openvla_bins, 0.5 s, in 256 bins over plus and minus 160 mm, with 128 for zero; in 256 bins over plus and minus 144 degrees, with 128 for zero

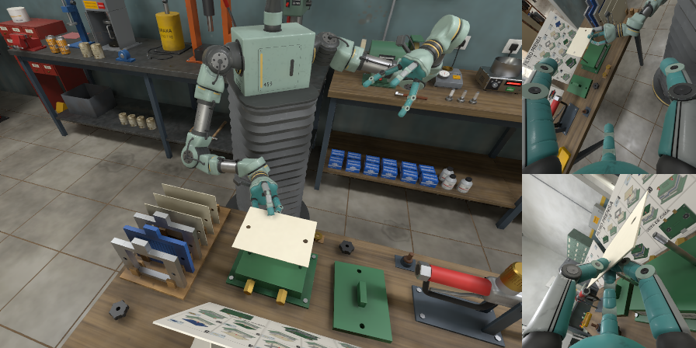R 27 111 746, 18 54 -82, 2 83 55, 0, tips 0 -9 146, 6 5 146, -6 5 146. L 379 -241 801, -70 71 11, -48 -58 66, 142, tips 0 82 147, 71 -41 147, -71 -41 147. Base. Camera 747, 0 -75 -66

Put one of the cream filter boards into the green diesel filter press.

128 151 148 130 128 128 0 128 128 128 128 128 128 128 128 128 128 128 128 128 128 128 255 128 128 128 128 128 128 128 128 128 128 128 128
